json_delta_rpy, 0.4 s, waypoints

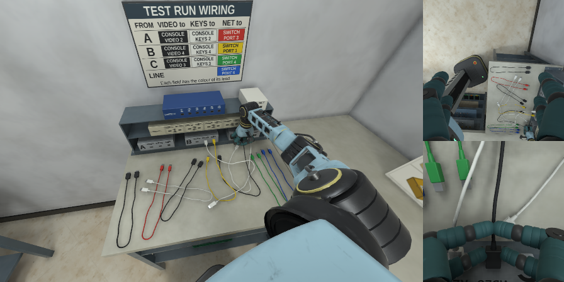R 476 -544 39, 3 -1 -100, 46 89 0, 0, tips 19 -6 108, 19 6 108, -19 15 110, -19 -15 110. L 500 276 574, 0 0 -100, 91 -43 0, 112, tips 19 66 131, 19 -66 131, -19 -66 131, -19 66 131. Base. Head -38 45. Camera 118 -52 647, 56 -44 -71, -62 -79 0

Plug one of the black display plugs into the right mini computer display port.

{"right": {"position": {"x": 0.5, "y": 0.0, "z": 0.6}, "rotation": {"roll": 0.0, "pitch": -0.1, "yaw": 0.0}, "grip": 0.22, "thumb": {"thumb_x": 0.0, "thumb_y": -13.7, "thumb_z": 0.4}, "index": {"index_x": 0.0, "index_y": 15.1, "index_z": 1.4}, "middle": {"middle_x": 0.0, "middle_y": 6.9, "middle_z": -1.1}, "ring": {"ring_x": 0.0, "ring_y": -6.0, "ring_z": -1.1}}, "left": {"position": {"x": 0.1, "y": 0.1, "z": -0.1}, "rotation": {"roll": -0.1, "pitch": 0.0, "yaw": 0.0}}, "base": {"forward": -0.2, "left": 0.1, "turn_left": 0.0}}
